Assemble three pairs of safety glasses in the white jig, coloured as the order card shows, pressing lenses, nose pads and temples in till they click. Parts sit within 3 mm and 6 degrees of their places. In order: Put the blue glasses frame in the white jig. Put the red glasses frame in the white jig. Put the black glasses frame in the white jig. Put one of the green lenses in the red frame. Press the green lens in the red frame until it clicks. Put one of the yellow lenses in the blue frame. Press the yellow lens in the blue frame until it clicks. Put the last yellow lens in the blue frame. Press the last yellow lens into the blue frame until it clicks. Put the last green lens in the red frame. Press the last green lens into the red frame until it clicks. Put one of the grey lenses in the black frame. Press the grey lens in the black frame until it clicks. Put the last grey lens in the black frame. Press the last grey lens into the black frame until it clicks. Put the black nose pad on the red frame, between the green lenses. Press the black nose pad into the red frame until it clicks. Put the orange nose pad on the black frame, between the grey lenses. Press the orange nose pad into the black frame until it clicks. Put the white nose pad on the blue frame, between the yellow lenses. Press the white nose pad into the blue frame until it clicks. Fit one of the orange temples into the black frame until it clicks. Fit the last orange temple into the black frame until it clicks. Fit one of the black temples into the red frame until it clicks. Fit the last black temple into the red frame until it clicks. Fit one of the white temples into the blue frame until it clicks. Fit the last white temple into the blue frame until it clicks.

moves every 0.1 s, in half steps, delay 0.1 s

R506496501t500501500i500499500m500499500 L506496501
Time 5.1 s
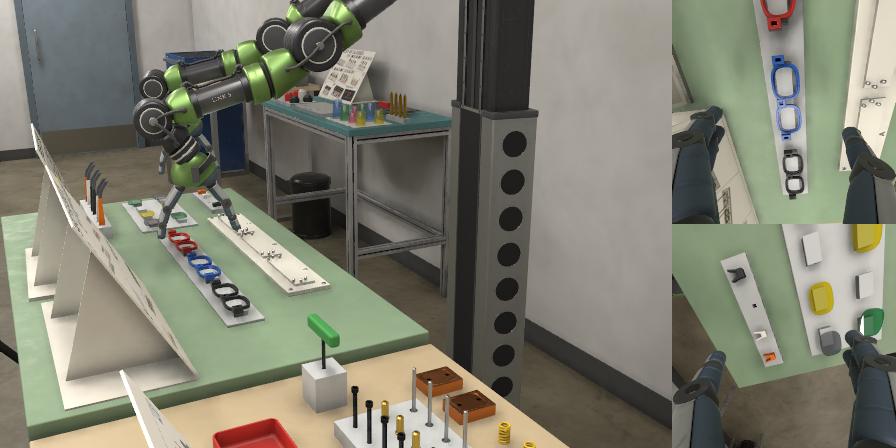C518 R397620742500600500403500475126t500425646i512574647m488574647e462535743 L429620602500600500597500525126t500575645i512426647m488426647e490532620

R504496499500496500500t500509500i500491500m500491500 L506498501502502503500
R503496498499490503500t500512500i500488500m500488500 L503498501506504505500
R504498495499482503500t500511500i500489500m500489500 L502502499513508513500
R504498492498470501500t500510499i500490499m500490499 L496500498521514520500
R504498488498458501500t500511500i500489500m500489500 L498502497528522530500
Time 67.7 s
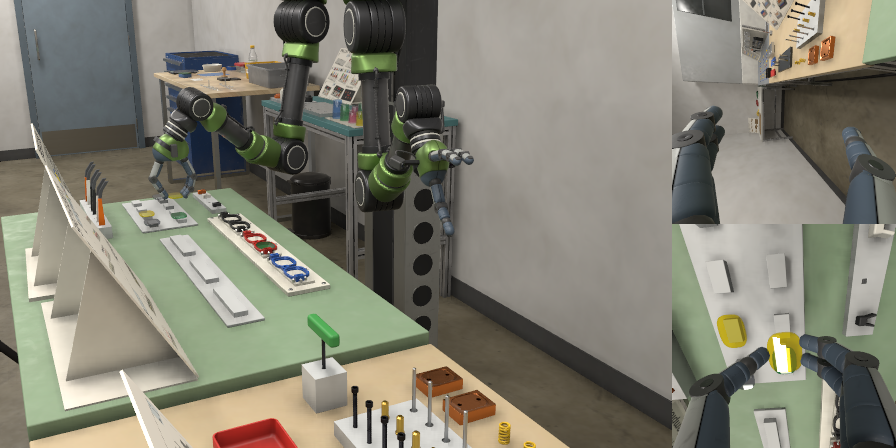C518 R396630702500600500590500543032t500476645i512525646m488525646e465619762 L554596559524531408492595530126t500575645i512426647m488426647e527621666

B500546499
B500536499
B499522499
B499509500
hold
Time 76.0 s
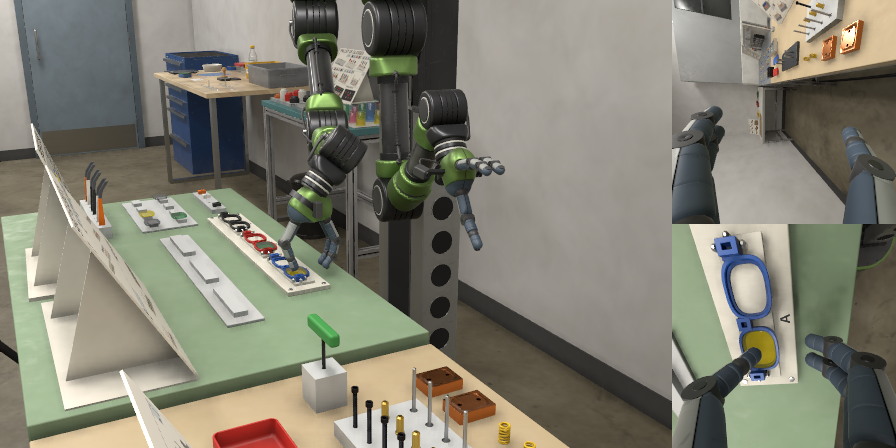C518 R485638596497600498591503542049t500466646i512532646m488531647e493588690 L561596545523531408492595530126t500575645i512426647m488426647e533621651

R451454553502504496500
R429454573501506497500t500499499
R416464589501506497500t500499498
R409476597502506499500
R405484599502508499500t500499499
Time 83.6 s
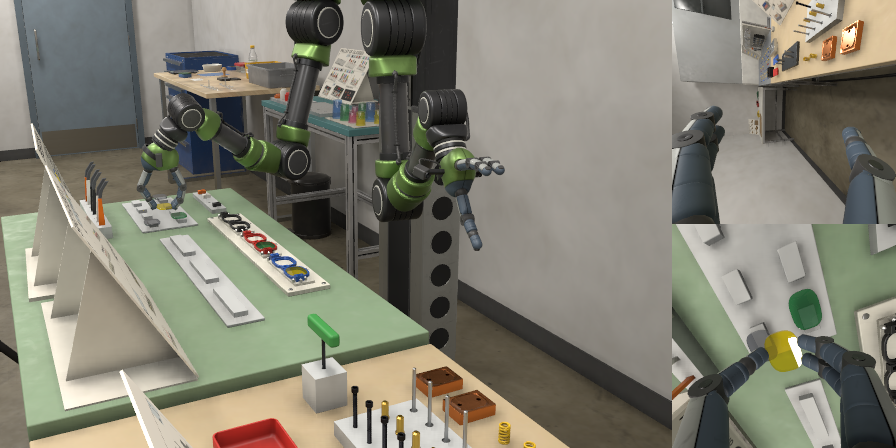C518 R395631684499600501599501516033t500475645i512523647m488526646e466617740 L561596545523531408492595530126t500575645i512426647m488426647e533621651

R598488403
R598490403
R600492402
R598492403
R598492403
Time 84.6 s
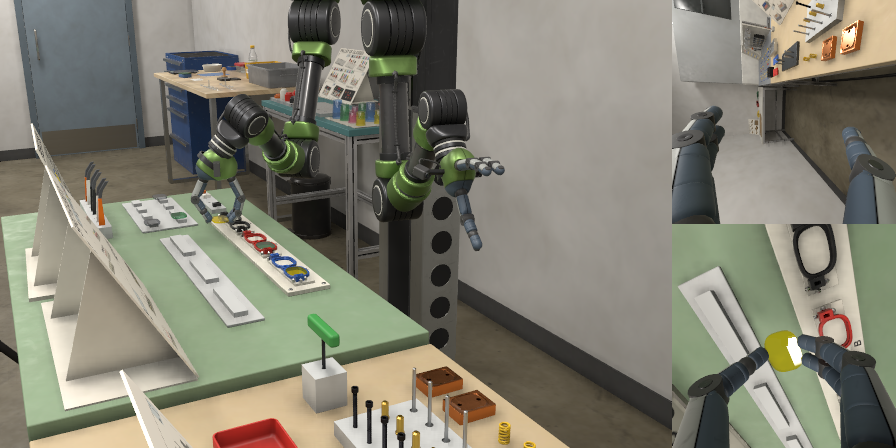C518 R437628642500600501599500516033t500475645i512523647m488526646e475610717 L561596544523531408492595530126t500575645i512426647m488426647e533621651

R598502403
R600504405
R600508405497500499500
R598512406
R589520414
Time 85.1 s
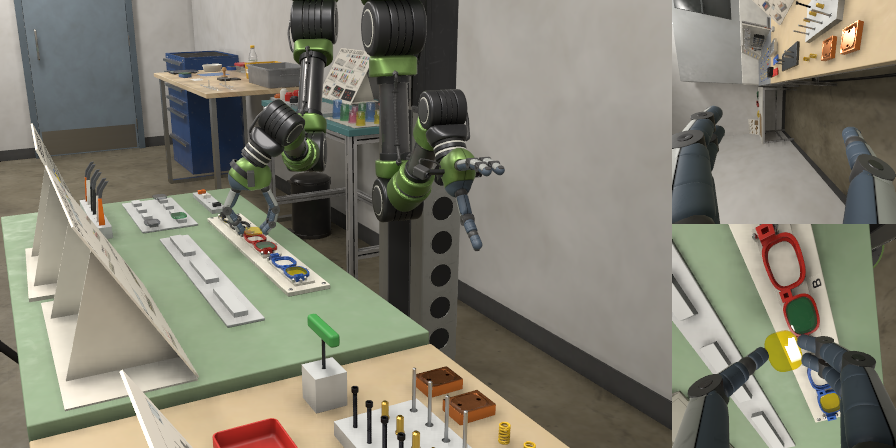C518 R457629621499600501599500516033t500475645i512523647m488526646e482601703 L561596544523531408492595530126t500575645i512426647m488426647e533621651

R576528426
R554532448
R535530469
hold
R508508497
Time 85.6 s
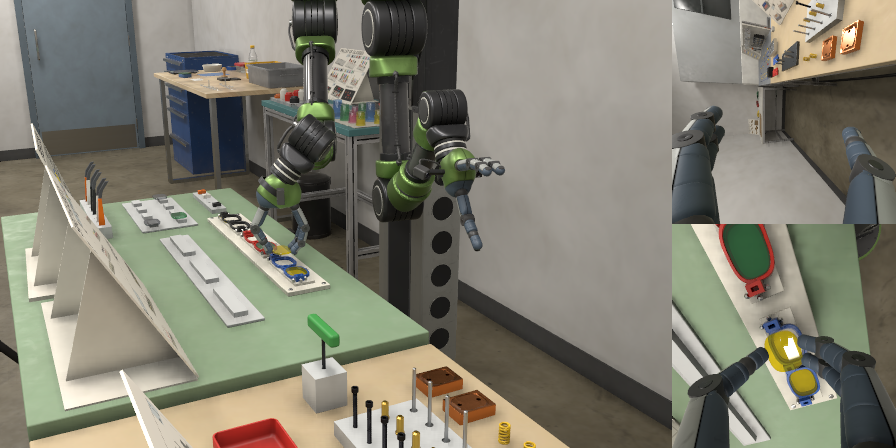C518 R470635608500600500599500516033t500475645i512523647m488526646e487595696 L561596544523531408492595530126t500575645i512426647m488426647e533621651

hold
hold
hold
hold
Rt500507498i500492497
hold
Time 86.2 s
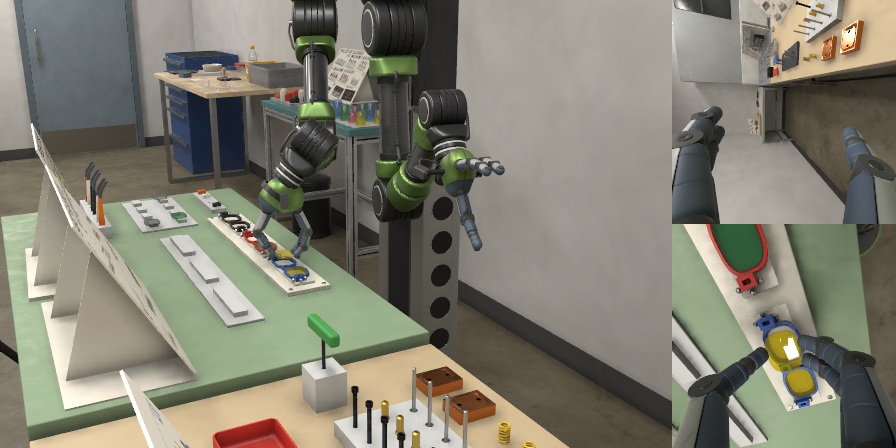C518 R471636607500600500599500516033t500474645i512523646m488526646e487595696 L561596544523531408492595530126t500575645i512426647m488426647e533621651

hold
R499502503500494500500
R499506503500490500500
R501510502502488499500
R502512503501490497500t500506499i500495499m500494499
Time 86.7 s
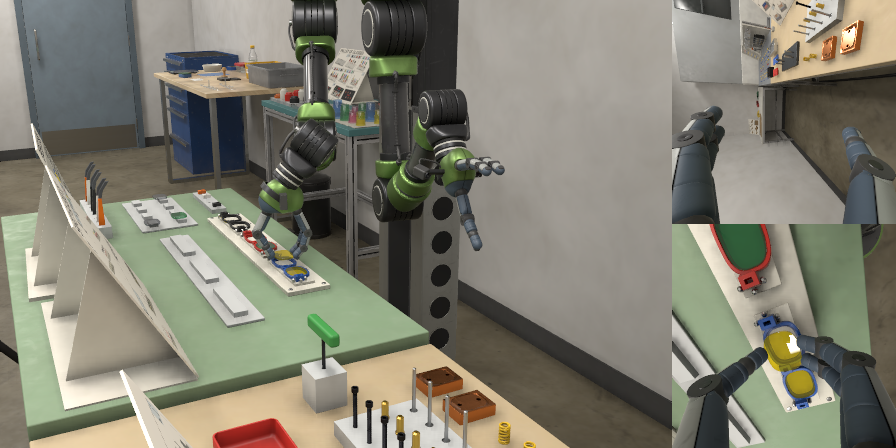C518 R471637607500600500598500520033t500474645i512522646m488525646e487596696 L561596544523531408492595530126t500575645i512426647m488426647e533621651

R502508503499492498500t500502500i500498500m500498500
Rt500499500i500501500m500501500
Rt500498500i500502500m500502500
Rt500497500i500504500m500504500
Rt500497500i500505500m500504500
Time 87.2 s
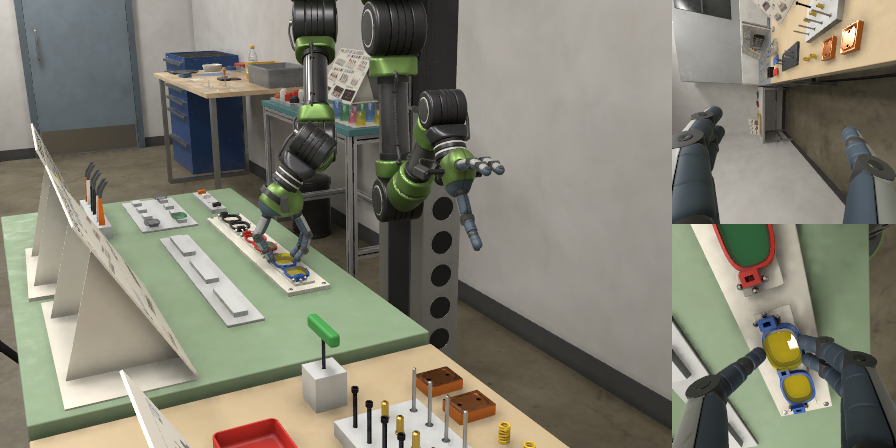C518 R471638608501600500597499524037t500471645i512523646m488528647e486596697 L561596545523531408492595530126t500575645i512426647m488426647e533621651

hold
Ri500505501
Rt500499500
Ri500503500
Ri500502500
hold
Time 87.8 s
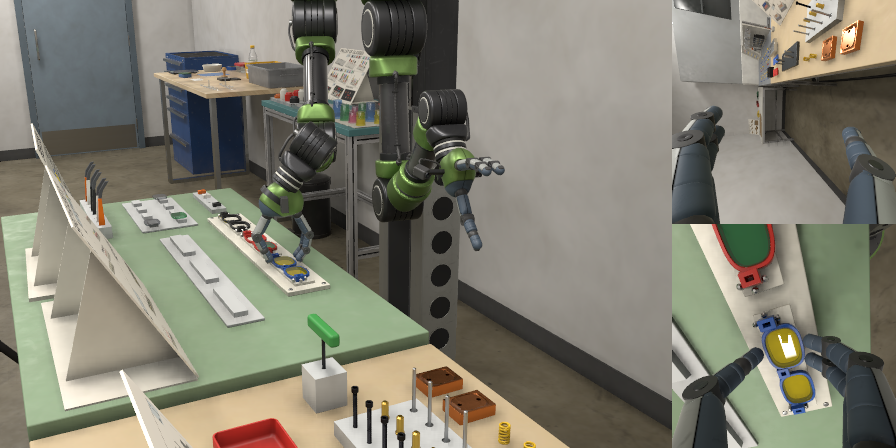C518 R471638608501600500597499524045t500468645i512530646m488531647e486596697 L561596544523531408492595530126t500575645i512426647m488426647e533621651

hold
R507496503500502500500
R515492504500504500500
R532490507501508502500
R544492511499512503500
R543502509498512501500
R532512507500508500500
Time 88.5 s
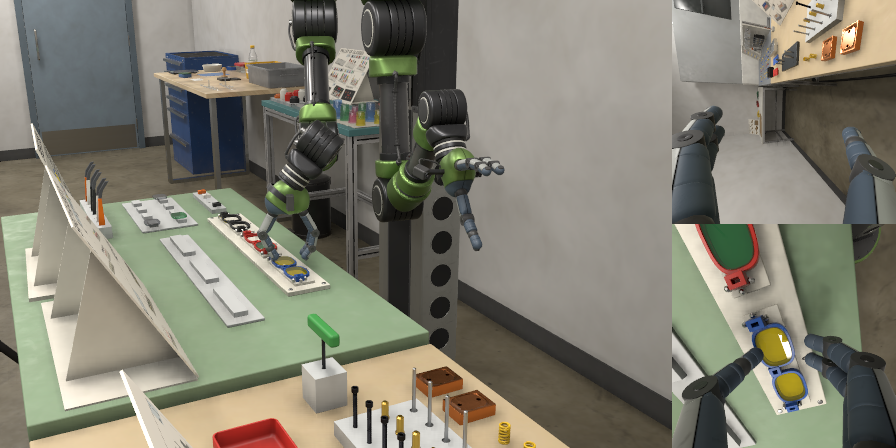C518 R475637608500600500598500520045t500468645i512530646m488531647e488596697 L560596544523531408492595530126t500575645i512426647m488426647e533621651

R516522506
R508528504
R505534504
R503534505
Rt500503501
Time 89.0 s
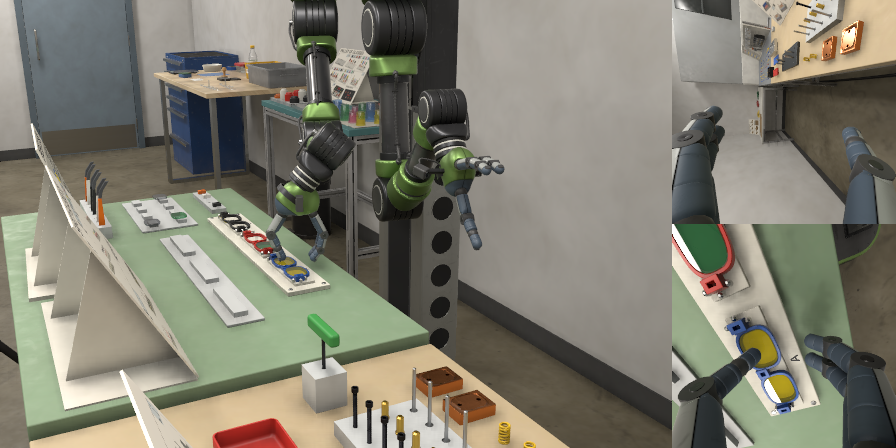C518 R478638609498600499599502516048t500466645i512530646m488531647e490596697 L561595545523531408492595530126t500575645i512426647m488426647e533621651

R503532505
R503532505t500504502
hold
Rt500505502
hold
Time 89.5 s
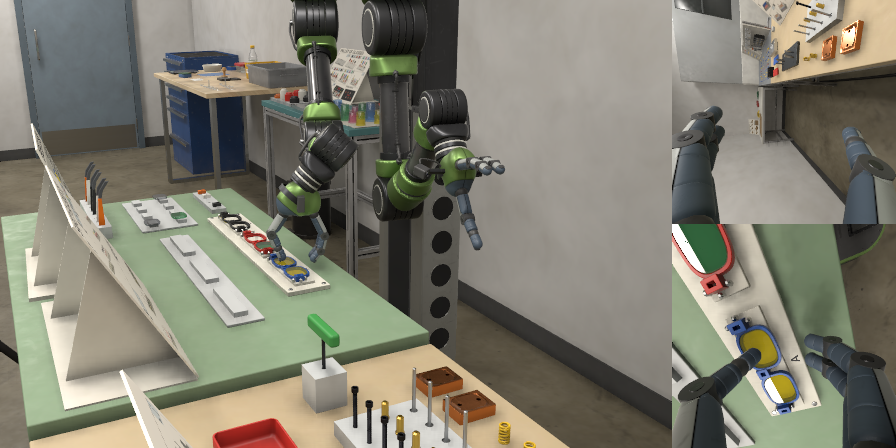C518 R478638608496600499599505516047t500466645i512530646m488531647e491596697 L561596545523531408492595530126t500575645i512426647m488426647e533621651

R503530505t500505502
R503524505t500506502
R503512505
R503494505
R503476505t500507500
R503454505
R501442504t500502499
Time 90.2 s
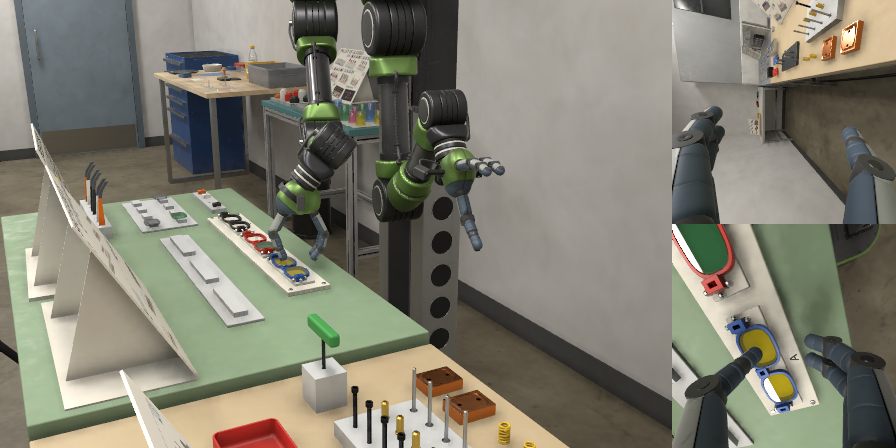C518 R479636609498600500599502516043t500471647i512530646m488531647e491596696 L561596544523531408492595530126t500575645i512426647m488426647e533621651

R501446504t500497499
R501464504t500496499
hold
R501492502
Rt500499500
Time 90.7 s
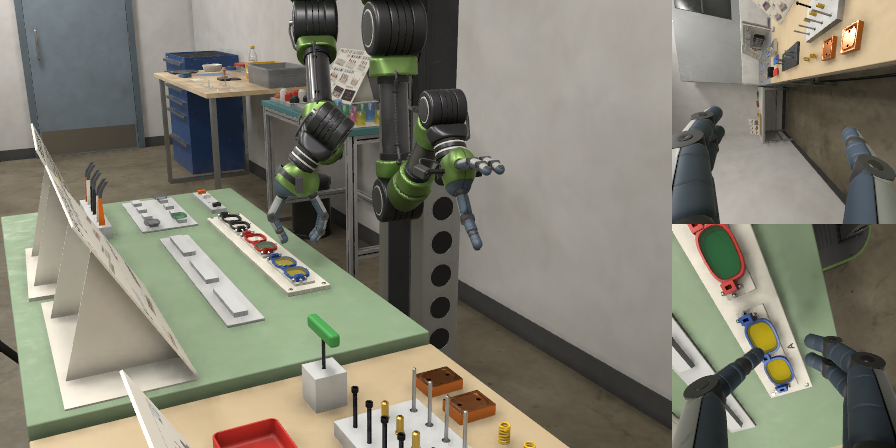C518 R479628609500600500599500517045t500469646i512530646m488531647e490594695 L561596545523531408492595530126t500575645i512426647m488426647e533621651

hold
hold
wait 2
B500493500
B500481500
B501467500
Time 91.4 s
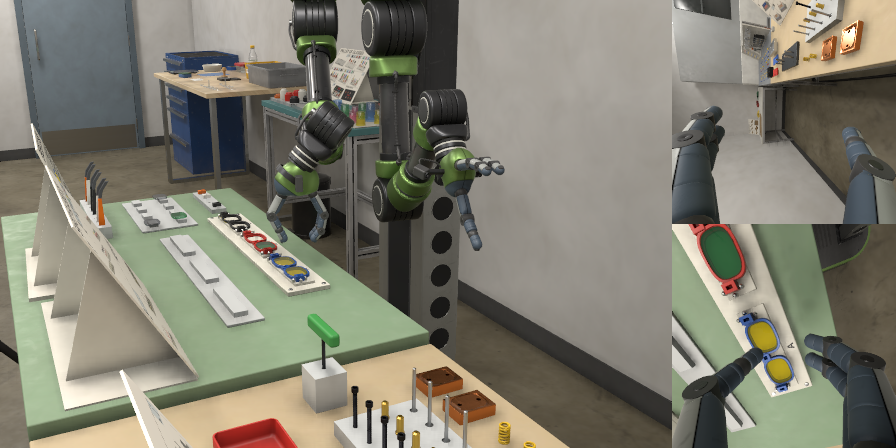C518 R478628610500600501599500517045t500468646i512530646m488531647e489594698 L560596545523532408492595531126t500575645i512426647m488426647e532621655

B501456500
B501446500
B501440500
B502437500
B501438500
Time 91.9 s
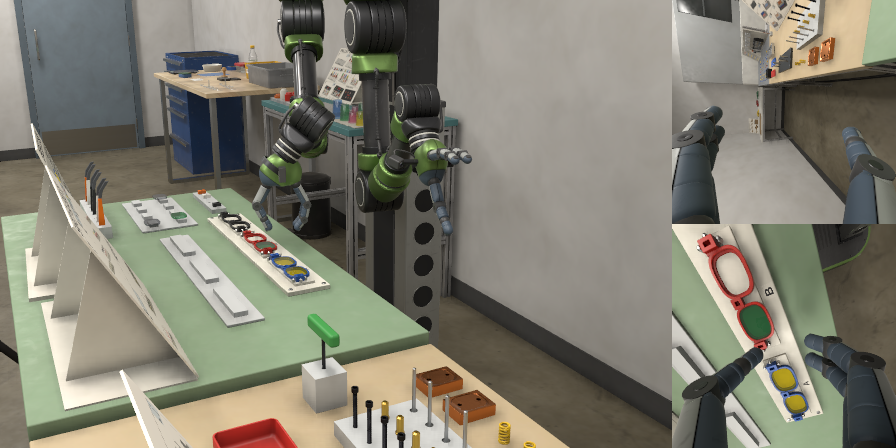C518 R466627635500600500599500517045t500468646i512530646m488531647e476595724 L548595571523531408492595530126t500575645i512426647m488426647e519621681

B501442500
B501449499
B501459499
B501471500
B500484500
